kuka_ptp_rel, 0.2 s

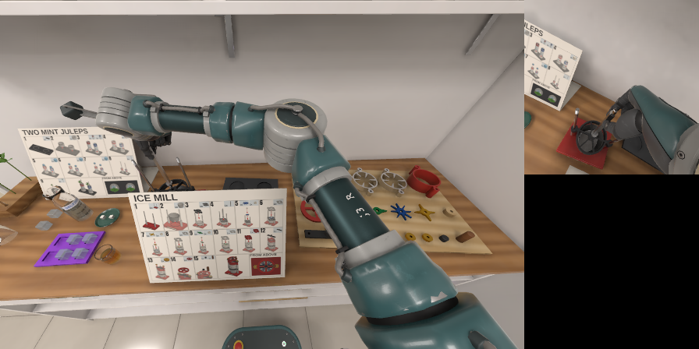R joints 99 -13 -90 67 62 -73 89, 570 309 289, 3 25 -97, 100 1 3, 0, tips 17 36 124, 17 56 126, 7 45 63, -10 43 55, -22 42 51. Torso joints 708. Base. Head -3 46. Camera 135 -4 630, 69 -4 -72, -5 -100 0

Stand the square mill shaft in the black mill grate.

PTP_REL {A1 -0.64, A2 0.33, A3 -0.31, A4 0.75, A5 -0.67, A6 0.33, A7 0.73}
